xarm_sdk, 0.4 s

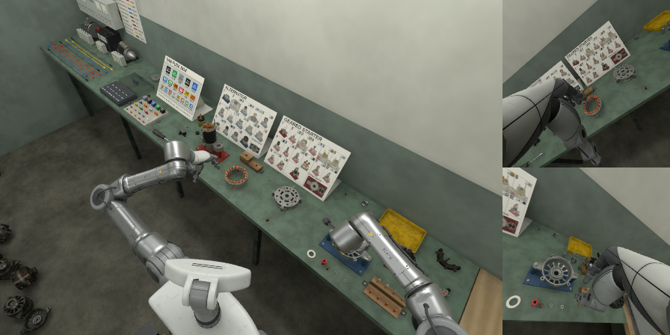R 575 -179 280, 0 0 -100, 94 -35 0, 11, tips 15 32 134, 16 70 136, 7 47 80, -11 43 71. L 432 458 305, 0 0 -100, -100 0 0, 104, tips 9 10 133, 25 -112 135, 6 -113 135, -11 -113 131. Base. Camera -22 -208 1254, 49 44 -76, 68 -73 2
right.set_servo_cartesian([574.8, -178.9, 280.2, 179.9, 0.2, 69.5])
right.set_gripper_position(86)
right.move_thumb(15.4, 31.6, 134.1)
right.move_index(16.2, 69.7, 135.7)
right.move_middle(7.0, 46.9, 79.9)
right.move_ring(-10.7, 43.2, 71.2)
left.set_servo_cartesian([431.9, 457.6, 305.0, -179.8, -0.1, -89.9])
left.set_gripper_position(850)
left.move_thumb(8.8, 9.9, 133.1)
left.move_index(24.9, -112.5, 134.8)
left.move_middle(6.5, -112.6, 135.3)
left.move_ring(-11.4, -113.3, 131.3)
base.move(0.0, 0.0, 0.0)

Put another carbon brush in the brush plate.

right.set_servo_cartesian([576.1, -173.5, 232.6, 179.9, 0.2, 69.5])
right.move_thumb(15.2, 31.4, 134.1)
right.move_index(15.8, 70.2, 135.7)
right.move_middle(6.9, 46.7, 79.4)
right.move_ring(-10.7, 43.4, 70.8)
left.set_servo_cartesian([431.5, 457.3, 305.2, -179.8, -0.1, -89.9])
base.move(0.0, -0.1, 0.0)
